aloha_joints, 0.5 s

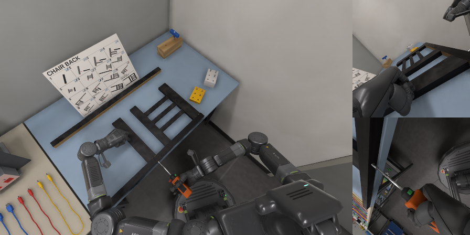R joints 64 7 -92 110 -117 43 -20, 226 246 11, -41 91 -1, 15 6 -99, 0, tips 13 37 121, 17 57 122, 5 44 120, -12 53 121, -31 55 108. L joints 55 64 -41 63 128 -74 -75, 526 418 33, 12 -35 -93, -48 80 -37, 0, tips 21 -44 80, 17 -51 126, 6 -43 75, -10 -40 66, -22 -39 60. Torso joints 201. Base. Camera 203 295 930, 39 -17 -90, -27 -96 7
[0.956, 1.120, -0.714, 1.104, 2.229, -1.298, -1.311, 0.00, 0.021, -0.044, 0.080, 0.017, -0.051, 0.126, 0.006, -0.043, 0.075, -0.010, -0.040, 0.066, -0.022, -0.039, 0.060, 1.122, 0.124, -1.597, 1.916, -2.038, 0.749, -0.346, 0.00, 0.013, 0.037, 0.121, 0.017, 0.057, 0.122, 0.005, 0.044, 0.120, -0.012, 0.053, 0.121, -0.031, 0.055, 0.108, 0.201, 0.000, 0.000, 0.000]

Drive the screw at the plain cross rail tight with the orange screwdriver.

[0.936, 1.101, -0.736, 1.096, 2.205, -1.289, -1.324, 0.00, 0.021, -0.044, 0.080, 0.017, -0.053, 0.126, 0.006, -0.043, 0.074, -0.010, -0.040, 0.066, -0.022, -0.039, 0.060, 1.128, 0.124, -1.593, 1.903, -2.005, 0.735, -0.375, 0.00, 0.011, 0.067, 0.107, 0.020, 0.038, 0.115, 0.005, 0.043, 0.119, -0.012, 0.053, 0.121, -0.027, 0.050, 0.107, 0.200, 0.000, 0.000, 0.000]
